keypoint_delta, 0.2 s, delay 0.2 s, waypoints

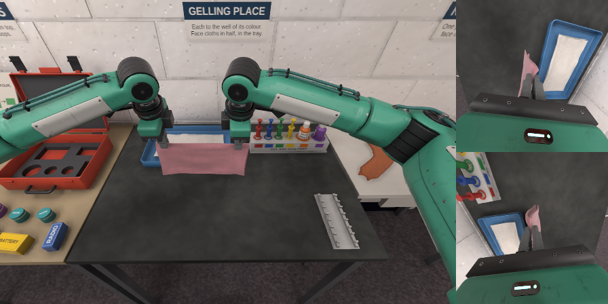R 29 396 437, 0 99 16, 0 16 -99, 5. L -184 396 443, 0 98 18, -1 -17 98, 5. Base. Head 0 44. Camera 1385, 0 70 72, 100 0 0

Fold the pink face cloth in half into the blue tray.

R459499524500495513500497523 L451498525499496512499497521 B500500500 E500500
